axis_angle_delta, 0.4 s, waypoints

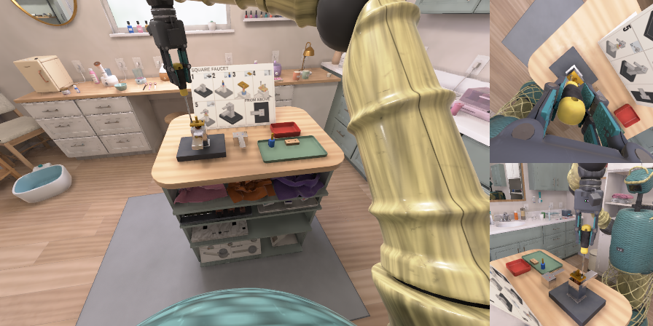R 769 161 302, 1 0 -100, 63 -78 0, 31. Base. Camera 132 -33 463, 76 -2 -65, -4 -100 -2

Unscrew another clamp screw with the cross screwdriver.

position: -0.2 -0.1 -0.2; rotation: 0.01 0.01 1.00 51.3; gripper: 0.0
base: 0.0 0.0 0.0
